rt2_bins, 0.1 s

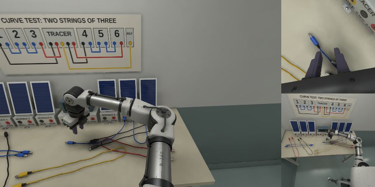R 723 322 85, 11 23 -97, 90 -43 0, 29. Base. Head 0 30. Camera 260 0 565, 87 0 -50, 0 -100 0

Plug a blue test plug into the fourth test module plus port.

0 123 136 122 129 127 148 189 128 128 128 128 128
